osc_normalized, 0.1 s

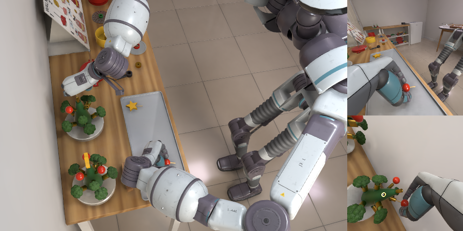R 866 -155 187, 16 -49 -86, 97 23 5, 10, tips 21 35 153, 24 76 154, 9 55 79. L 576 140 26, -45 8 -89, 17 98 0, 17, tips 22 -32 153, 23 -85 155, 9 -54 92. Base. Camera 788 673 1279, -20 -49 -85, -96 26 8

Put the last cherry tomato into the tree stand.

[0.002, 0.006, -0.006, 0.000, 0.000, 0.000, 1.00, 0.000, 0.000, 0.000, 0.000, 0.000, 0.000, 0.000, 0.000, 0.000, -0.002, 0.002, -0.004, 0.000, 0.000, 0.000, 0.79, -0.003, -0.006, 0.000, 0.000, 0.008, 0.000, 0.000, 0.000, 0.000, 0.000, 0.000, 0.000]
